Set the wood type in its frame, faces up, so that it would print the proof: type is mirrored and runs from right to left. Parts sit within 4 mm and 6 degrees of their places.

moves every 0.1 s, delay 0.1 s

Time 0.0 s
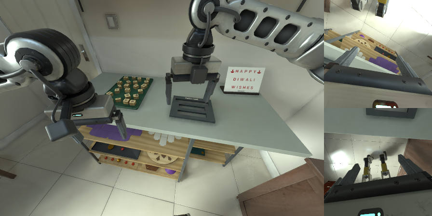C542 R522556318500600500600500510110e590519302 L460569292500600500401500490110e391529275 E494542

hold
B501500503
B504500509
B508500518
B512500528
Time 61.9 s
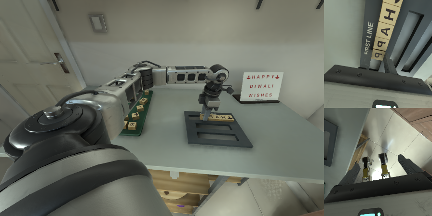C537 R588557259500600500562500421110e611520193 L554594351500600500492500400033e482540346 E552537

hold
L500500500500500500511
hold
hold
hold
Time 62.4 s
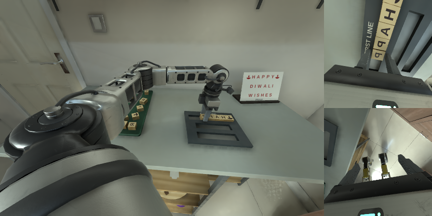C537 R588557259500600500562500421110e611520193 L554594351500600500492500400044e482540346 E552537

hold
L501499500
L501493500
L499483500500501500500
L493478501500503500500
L482484505500507500500
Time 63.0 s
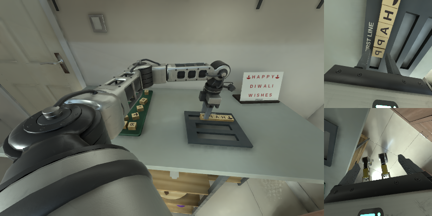C537 R588557259500600500562500421110e611520193 L553588352500600500490500401044e481537347 E552537

L469493508500511500500
L458498511500516500500
L450500513500519500500
L446501514500520500500
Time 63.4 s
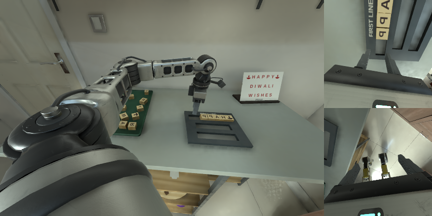C537 R588557259500600500562500421110e611520193 L536586356500600500468500405044e465537347 E552537

L445500513500521501500
L445500513500521501500
L446500514499521500500
L445500515499521500500
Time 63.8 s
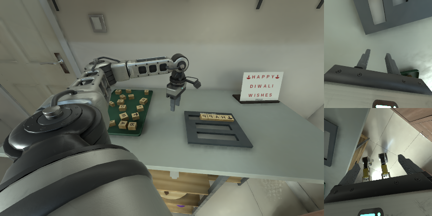C537 R588557259500600500562500421110e611520193 L515586361500600500443501418044e448537344 E552537

L445500514500521501500
L445500513500521501500
L446501513500521500500
L448502514500521500500
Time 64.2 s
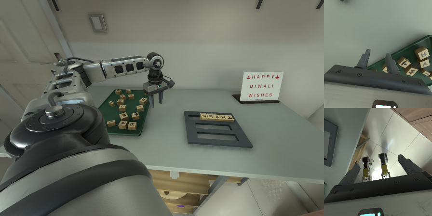C537 R588557259500600500562500421110e611520193 L491586367500600500421500439044e429535336 E552537

L453504513500519501500
L463505509500515501500
L475506506500510500500
L487505504500505500500e494503496
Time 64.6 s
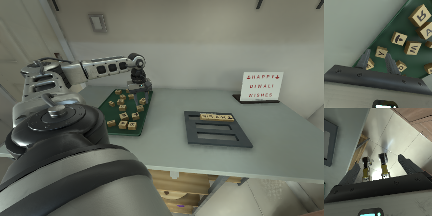C537 R588557259500600500562500421110e611520193 L473588372500600500408500461044e417533326 E552537

L496504501
hold
hold
L500500500
hold
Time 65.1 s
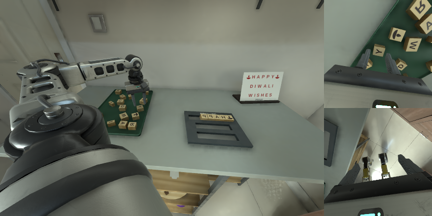C537 R588557259500600500562500421110e611520193 L471589372500600500407500463044e416534325 E552537

L500502500
L499507500
L498512499
L499514500
L500512500
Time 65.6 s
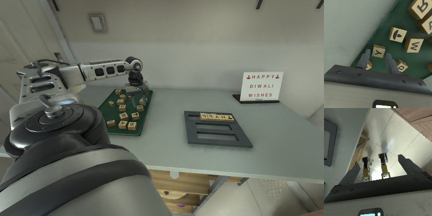C537 R588557259500600500562500421110e611520193 L470593372500600500407500463044e416534325 E552537

L500507500
L500502500500500500476
hold
L500500500
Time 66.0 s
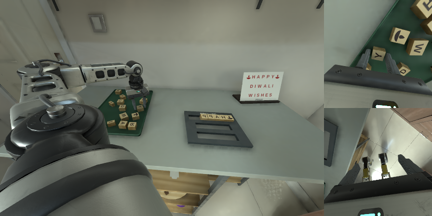C537 R588557259500600500562500421110e611520193 L470595372500600500407500463036e416534325 E552537

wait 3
L500499500
L500495500
L500489500
L500479500
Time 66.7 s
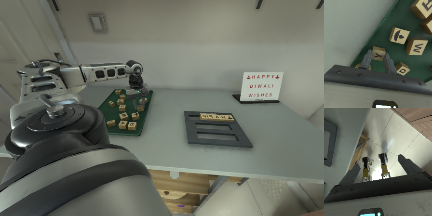C537 R588557259500600500562500421110e611520193 L470594372500600500407500463033e416534325 E552537

L502475499
L507479498500498500500
L515487496500494500500
L528494493500488500500
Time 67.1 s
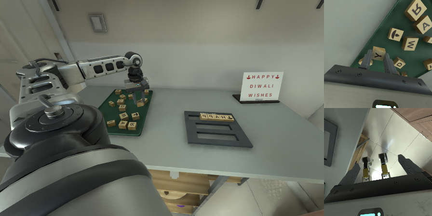C537 R588557259500600500562500421110e611520193 L471585372500600500407500462033e416534325 E552537

L540499489500483500500
L549501487500480500500
L553501486500478500500
L555500486500477500500
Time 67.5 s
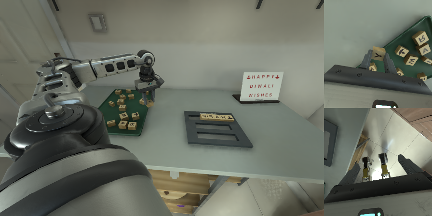C537 R588557259500600500562500421110e611520193 L487584368500600500419500442033e425535333 E552537

L555500486500476499500
L554500486500476499500e542501520
L554500485500477500500e545498518
L555499485500477500500
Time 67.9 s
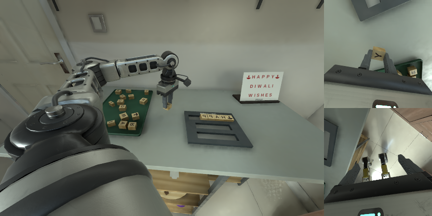C537 R588557259500600500562500421110e611520193 L511584361500600500444500417033e442536342 E552537

L554501486500477499500
L552502487500478499500
L547504487500480500500
L537506490501484500500
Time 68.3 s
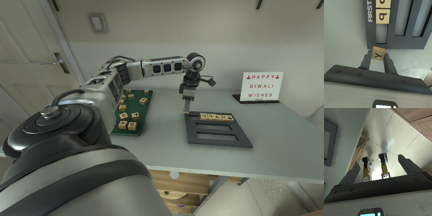C537 R588557259500600500562500421110e611520193 L537585355500600499478499402033e469537348 E552537

L524507494501489499500
L512506497500494499500
L504504499
L501502500
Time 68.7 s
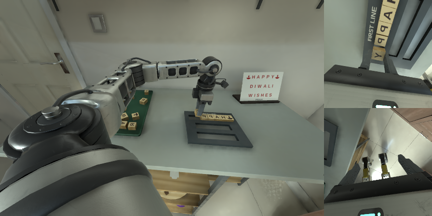C537 R588557259500600500562500421110e611520193 L546587352500600500492500400033e475538347 E552537

hold
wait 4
L499500500
hold
hold
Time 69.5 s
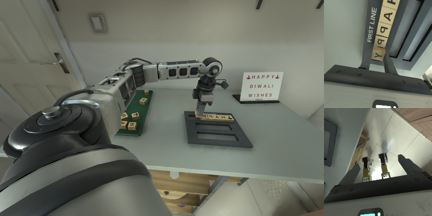C537 R588557259500600500562500421110e611520193 L546588352500600500492500400033e475538347 E552537

hold
L499501500
L497502500
L498506500
L499509500
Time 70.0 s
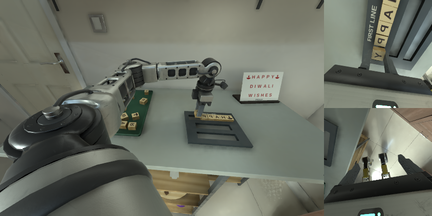C537 R588557259500600500562500421110e611520193 L546588352500600500492500400033e474538347 E552537

L500510500
L501509500
L502508500
L503507500
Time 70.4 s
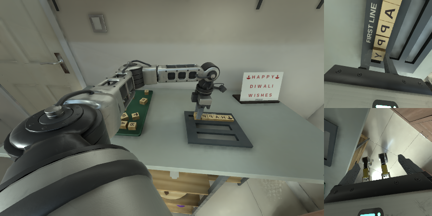C537 R588557259500600500562500421110e611520193 L546592352500600500492500400033e474540347 E552537

L503505500
L502503500
L501501500
hold
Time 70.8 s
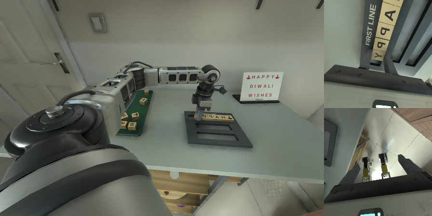C537 R588557259500600500562500421110e611520193 L547594352500600500492500400033e475540347 E552537

hold
L500500500500500500511
hold
hold
hold
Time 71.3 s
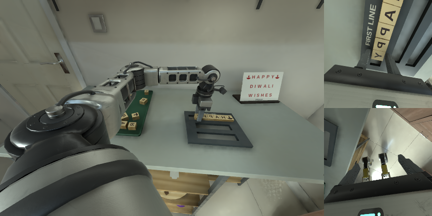C537 R588557259500600500562500421110e611520193 L547594352500600500492500400044e475541347 E552537

L500498500
L500496500
L499489500
L497480500500498500500
L490479500500492500500
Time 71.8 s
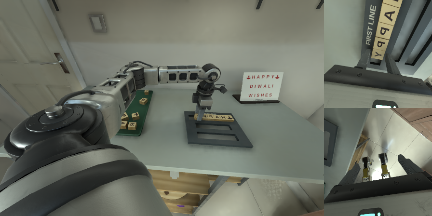C537 R588557259500600500562500421110e611520193 L547591352500600500492500400044e474539347 E552537

L478488501500484501500
L464495502500474500500
L451498502500464500500
L442500502500458500500
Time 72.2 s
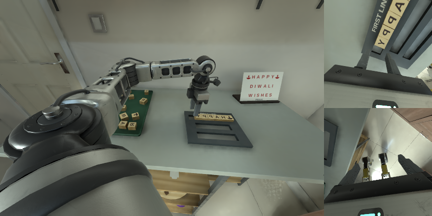C537 R588557259500600500562500421110e611520193 L538586352500600500516500401044e466538347 E552537

L439501502500456500500
L439500503499456500500
L439500503499455500500
L439500502500455501500
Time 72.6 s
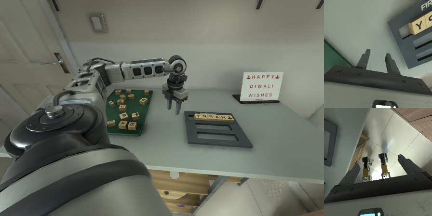C537 R588557259500600500562500421110e611520193 L512586353500600500572500431044e441537342 E552537

L439500502500456501500
L440501503500456500500e454494464
L441502503500457500500e458498461
L449504502499463500500
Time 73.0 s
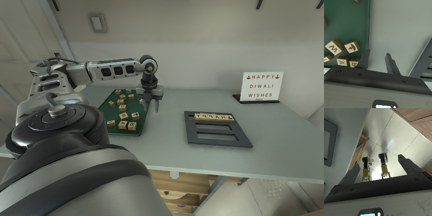C537 R588557259500600500562500421110e611520193 L482586355500600501600500499044e414533323 E552537

L462506501499472500500
L476506501500482501500
L488505501500492501500
L496503500500497501500
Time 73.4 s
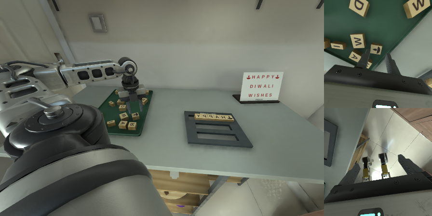C537 R588557259500600500562500421110e611520193 L468588355500600500594500535044e408533315 E552537

L499501500
hold
hold
L500506500
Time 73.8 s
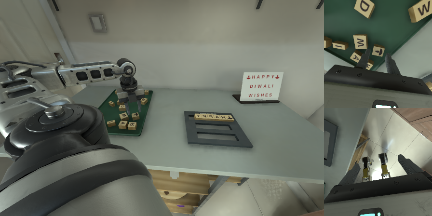C537 R588557259500600500562500421110e611520193 L467589355500600500593500537044e407532314 E552537

L500512500500501500500
L500514500
L501513501
L501509500
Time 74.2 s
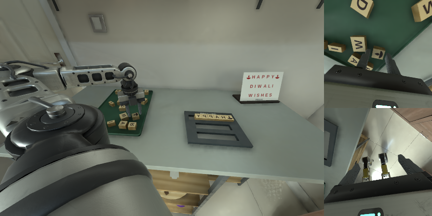C537 R588557259500600500562500421110e611520193 L467594355500600500593500536044e408532315 E552537

L500504500500500499476
hold
hold
hold
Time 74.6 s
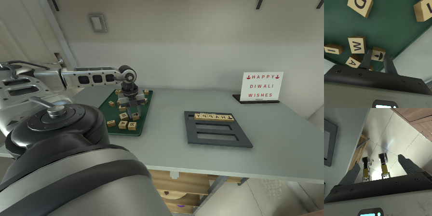C537 R588557259500600500562500421110e611520193 L467595355500600500593500536033e407532315 E552537

hold
L500499500
hold
L500496500
L500492500
L500482500
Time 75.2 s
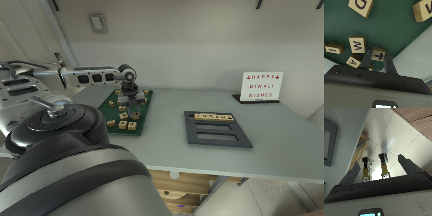C537 R588557259500600500562500421110e611520193 L467594355500600500593500536033e407532314 E552537

L501474500500501500500
L506477499500504501500
L513485499500510501500
L527493500500522500500
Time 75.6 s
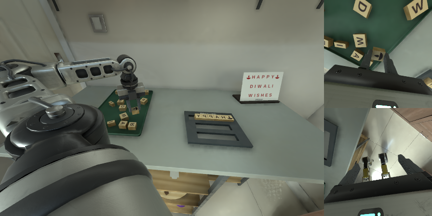C537 R588557259500600500562500421110e611520193 L470584355500600500596500529033e409532316 E552537

L541498499500533500500
L552500498500541500500
L558501498500546500500
L561500498500549500500
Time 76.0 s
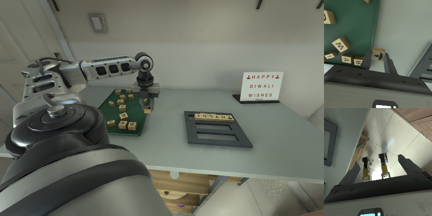C537 R588557259500600500562500421110e611520193 L491584354500600500596500471033e423534331 E552537

L562500498500550499500
L561500498500549499500e553504528
L560501498500549500500e555502523
L560502498500548500500e556500518
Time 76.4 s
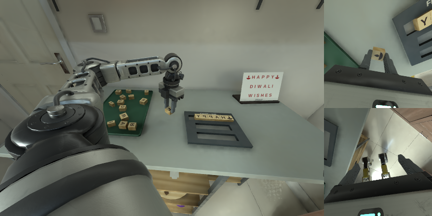C537 R588557259500600500562500421110e611520193 L517585354499600500551500414033e447537344 E552537

L556503497500545499500e553504511
L545504498500536499500e541504506
L532507499500526499500e531501503
L518507500501515499500e517501501
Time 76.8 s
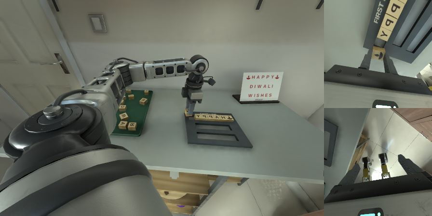C537 R588557259500600500562500421110e611520193 L537586353500600500498500400033e466537347 E552537

L507504500501506500500
L501502500500502500500
hold
hold
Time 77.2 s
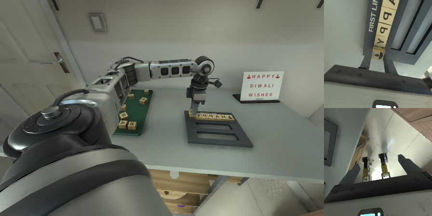C537 R588556259500600500562500421110e611520193 L539587353500600500492500400033e468537348 E552537

hold
L499502500
L499504500
L500506500
L501508499
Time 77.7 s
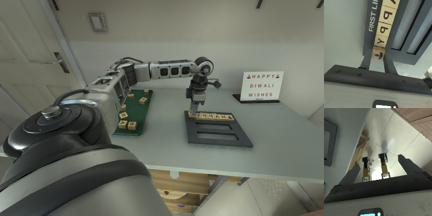C537 R588556259500600500562500421110e611520193 L539588353500600500492500400033e467537348 E552537

L501510499
L501509500
L500509501
L500507500
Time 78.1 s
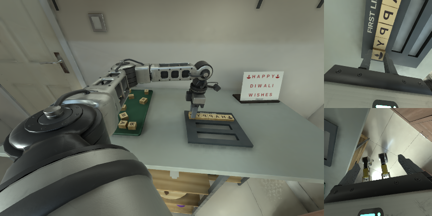C537 R588556259500600500562500421110e611520193 L539592353500600500492500400033e468539347 E552537

L500505500
hold
L500503500
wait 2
L500500500
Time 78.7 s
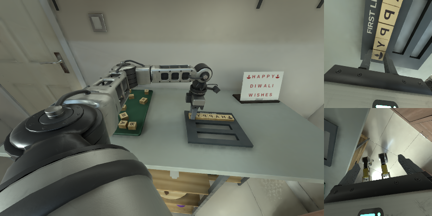C537 R588556259500600500562500421110e611520193 L539593353500600500492500400033e468539348 E552537

hold
hold
hold
L500500500500500500511
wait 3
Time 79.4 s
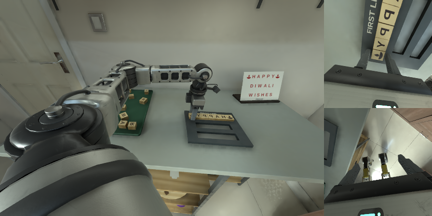C537 R588556259500600500562500421110e611520193 L539593353500600500492500400044e468539347 E552537

hold
L500499500
L499494500
L497483501500499500500
L491478502500495500500
L480485504500489500500
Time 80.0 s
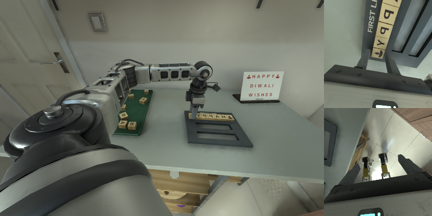C537 R588556259500600500562500421110e611520193 L538588353500600500493500400044e466537347 E552537

L467494507500483500500
L453498511500476500500
L443500512500471500500
L439500513500468500500
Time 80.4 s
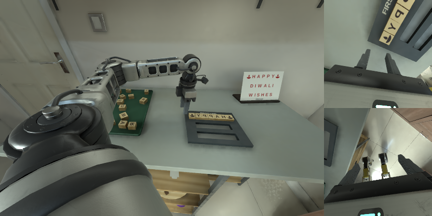C537 R588556259500600500562500421110e611520193 L525585356500600500517500402044e454537346 E552537

L439500513500468500500
L439500513500468500500
L438500513499468500500
L438500514499468501500
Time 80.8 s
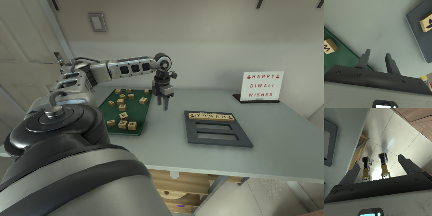C537 R588556259500600500562500421110e611520193 L495585362501600500566500425044e425535333 E552537

L439500514500468501500
L439500513500468500500e467498469
L439501513500469500500
L441502513500470501500
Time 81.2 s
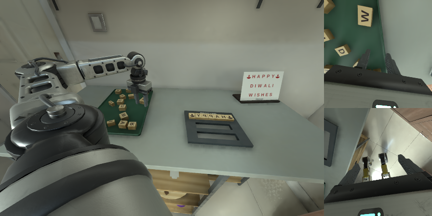C537 R588556259500600500562500421110e611520193 L471585367500600500591500459044e414533323 E552537

L447504511500473501500
L459505509500478500500
L472506506500485500500
L485505503500493501500
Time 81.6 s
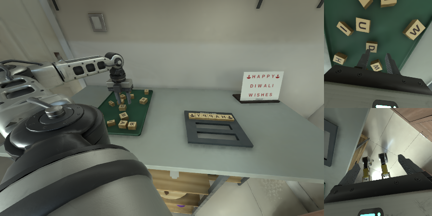C537 R588556259500600500562500421110e611520193 L449587372501600500600499499044e407532313 E552537

L495503501
L499502501
L500501501500500500500
hold
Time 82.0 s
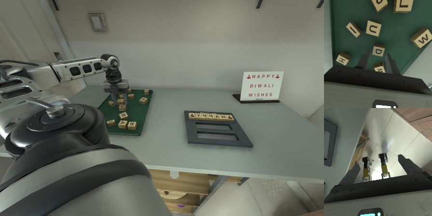C537 R588556259500600500562500421110e611520193 L445588373500600500600500505044e406532312 E552537

hold
hold
L501505499e499504499
L501511499
L501514500
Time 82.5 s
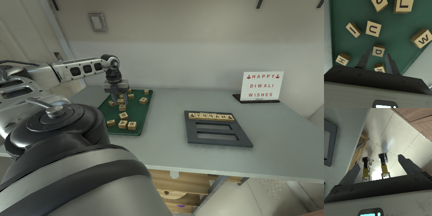C537 R588556259500600500562500421110e611520193 L445589373500600500600500506044e406532312 E552537

L500514500
L500509500
L500503500501500500476
hold
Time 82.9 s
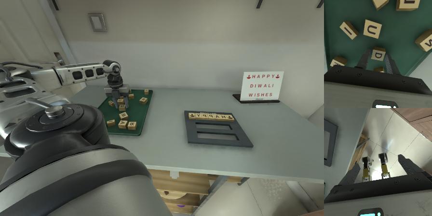C537 R588556259500600500562500421110e611520193 L445595373500600500600500506044e406532312 E552537

hold
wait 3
L500499500
L500496500
L500492500
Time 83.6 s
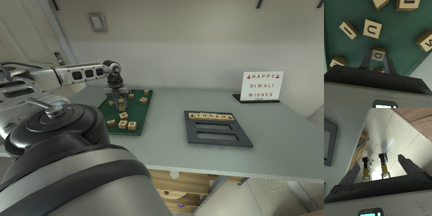C537 R588556259500600500562500421110e611520193 L445595373500600500600500506033e406532312 E552537

L500482500
L501475499
L506478498499502500500
L512485497499505500500
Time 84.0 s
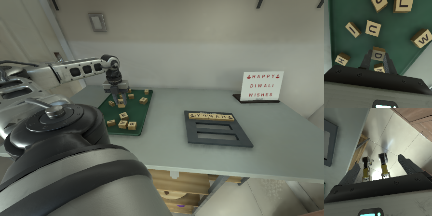C537 R588556259500600500562500421110e611520193 L445587372500600501600500506033e406532312 E552537

L525493493500510500500
L539498489500514500500e509505514
L550500486500518500500
L555500485500520500500
